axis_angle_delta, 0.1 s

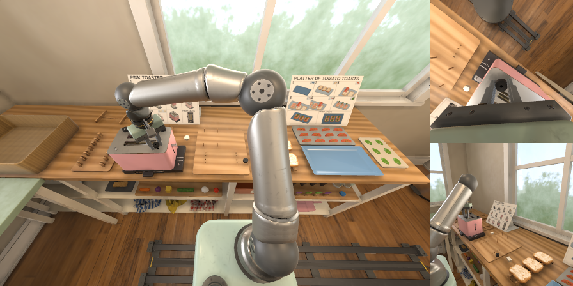R 382 391 1024, 0 0 -100, -66 75 -1, 25. Base. Camera 9 150 1481, 64 0 -77, 0 -100 0

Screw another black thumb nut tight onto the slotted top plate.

position: 0.0 0.0 -0.8; rotation: 0.96 -0.22 -0.14 0.1; gripper: 1.5
base: 0.0 0.0 0.0
